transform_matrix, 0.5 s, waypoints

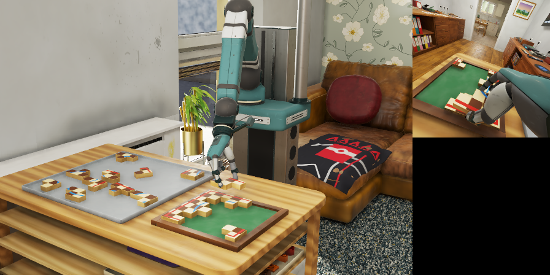R 585 248 79, 5 41 -91, 99 -11 0, 37, tips 15 10 124, 15 80 125, 6 44 65. Base. Camera 1786 1024 610, -79 -56 -27, -58 82 0
matrix: 0.105 0.993 0.045 0.585 0.906 -0.114 0.408 0.248 0.411 -0.002 -0.912 0.079; gripper: 0.037; thumb: 0.015 0.010 0.124; index: 0.015 0.080 0.125; middle: 0.006 0.044 0.065
base: 0.000 0.000 0.000

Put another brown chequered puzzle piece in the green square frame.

matrix: -0.009 1.000 0.002 0.594 0.908 0.007 0.419 0.337 0.419 0.005 -0.908 0.054; gripper: 0.022; thumb: 0.015 0.016 0.124; index: 0.016 0.073 0.125
